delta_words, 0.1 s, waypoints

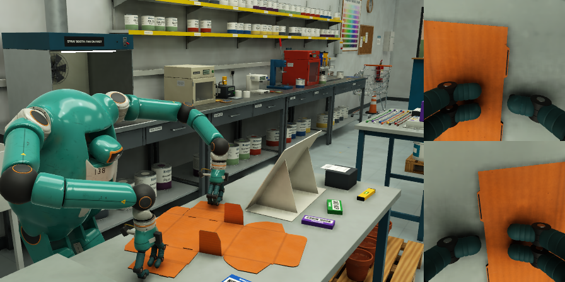R -169 637 1097, 5 99 12, 36 -13 92, 25, tips 0 -22 129, 12 21 131, -12 21 131. L 24 637 1613, -5 99 -11, 35 12 93, 25, tips 0 21 129, 12 -21 130, -12 -21 130. Base. Camera 1438, 0 23 97, 100 -1 0

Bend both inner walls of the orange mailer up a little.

R away 2 tipaway 0 open 1t500500501i500500500m500500500 L left 2 near 4 tipnear 1 open 1t500500500i500500500m500500500 B500499500
